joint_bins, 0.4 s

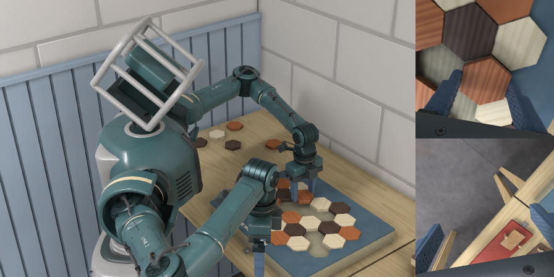R joints 117 66 -92 126 -67 102 -117, 331 -252 264, 0 0 -100, 0 100 0, 110. L joints 94 54 -106 107 88 -78 3, 439 247 73, 0 1 -100, 77 64 1, 57. Torso joints 422. Base. Camera 373 -1259 1153, -13 85 -51, 99 12 -4

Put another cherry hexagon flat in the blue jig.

128 128 128 128 128 128 128 255 123 127 127 126 124 132 128 110 128 128 128 128
